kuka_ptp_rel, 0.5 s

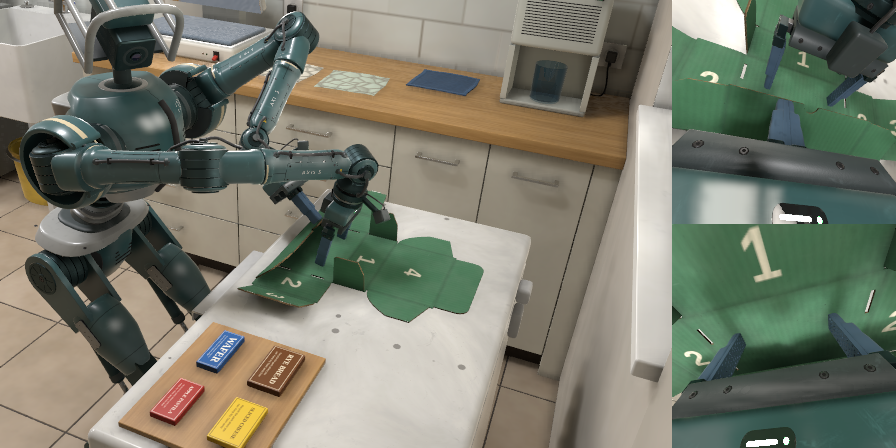R joints 101 -4 -109 45 121 -93 45, 527 13 17, -22 0 -97, 1 -100 0, 109. L joints 128 17 -128 128 49 -63 130, 467 51 52, 77 -9 -63, 0 -99 14, 0. Torso joints 266. Base. Camera 959 -1081 748, -32 81 -50, 92 39 5

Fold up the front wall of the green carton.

R: PTP_REL {A1 -0.23, A2 -0.17, A3 -0.06, A4 -0.53, A5 -0.12, A6 0.07, A7 -0.24}
R: GRIP(110.0)
L: PTP_REL {A1 -3.76, A2 -0.17, A3 -0.88, A4 -2.41, A5 -3.21, A6 0.11, A7 -0.02}
L: GRIP(0.3)
